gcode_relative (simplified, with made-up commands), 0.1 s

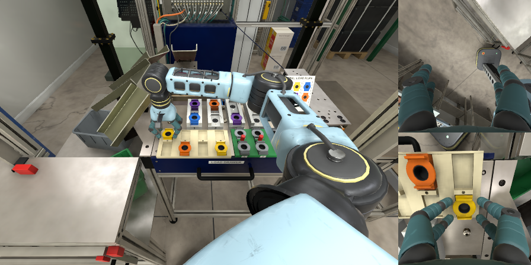R 506 -247 36, 0 0 -100, 67 74 0, 42, tips 18 -29 131, 19 29 131, -19 30 131, -19 -29 131. L 327 465 448, 0 0 -100, 0 -100 0, 112, tips 19 66 131, 19 -66 131, -19 -66 131, -19 66 131. Base. Head -42 48. Camera 111 -52 505, 50 -45 -75, -67 -74 0

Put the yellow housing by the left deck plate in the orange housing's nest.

T1 G91 G1 X0.0 Y0.0 Z0.0 A0.0 B0.0 C0.0 S25.3
T1 M100 (thumb) 0.0 -1.8 0.0
T1 M100 (index) 0.0 0.9 0.0
T1 M100 (middle) 0.0 1.4 0.0
T1 M100 (ring) 0.0 -1.4 0.0
